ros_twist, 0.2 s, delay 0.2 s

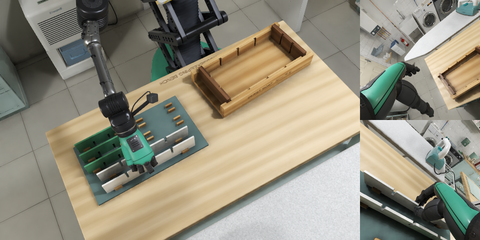R 682 -502 54, 0 1 -100, 100 -2 0, 3, tips 15 36 125, 24 54 126, 7 54 126, -10 41 66, -21 39 60. L 456 149 385, 0 0 -100, -100 0 0, 96, tips 15 12 123, 21 -106 124, 4 -106 125, -13 -107 122, -28 -104 102. Camera 1148 -562 1038, -48 18 -86, 50 86 -9

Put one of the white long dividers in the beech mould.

right_twist: {linear: {x: -0.001, y: -0.001, z: 0.029}, angular: {x: 0.00, y: 0.00, z: 0.00}}
right_gripper: {position: 0.000}
right_thumb: {thumb_x: 0.003, thumb_y: 0.028, thumb_z: -0.009}
right_index: {index_x: -0.002, index_y: -0.012, index_z: -0.006}
right_middle: {middle_x: 0.000, middle_y: -0.013, middle_z: -0.007}
right_ring: {ring_x: 0.000, ring_y: 0.000, ring_z: -0.005}
right_little: {little_x: 0.002, little_y: 0.000, little_z: -0.008}
left_twist: {linear: {x: 0.000, y: 0.000, z: 0.000}, angular: {x: 0.00, y: 0.00, z: 0.00}}
left_gripper: {position: 0.096}
left_thumb: {thumb_x: 0.000, thumb_y: 0.000, thumb_z: 0.000}
left_index: {index_x: 0.000, index_y: 0.000, index_z: 0.000}
left_middle: {middle_x: 0.000, middle_y: 0.000, middle_z: 0.000}
left_ring: {ring_x: 0.000, ring_y: 0.000, ring_z: 0.000}
left_little: {little_x: 0.000, little_y: 0.000, little_z: 0.000}
